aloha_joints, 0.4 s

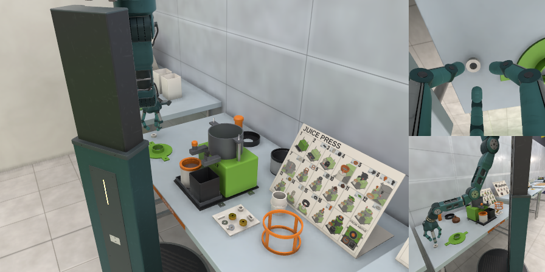R joints -39 22 62 -19 -49 -150, 466 283 62, -1 -1 -100, -96 -29 1, 44, tips 0 -30 152, 26 15 153, -26 15 152. Torso joints 745. Base. Camera -831 -754 860, 77 44 -46, 48 -88 -2
[-0.688, 0.380, 1.090, -0.332, -0.852, -2.615, 0.30, 0.000, -0.030, 0.152, 0.026, 0.015, 0.153, -0.026, 0.015, 0.152, 0.745, 0.000, 0.000, 0.000]

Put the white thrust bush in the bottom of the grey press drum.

[-0.696, 0.403, 0.979, -0.341, -0.742, -2.608, 0.30, 0.000, -0.030, 0.152, 0.026, 0.015, 0.153, -0.026, 0.015, 0.152, 0.745, 0.000, 0.000, 0.000]
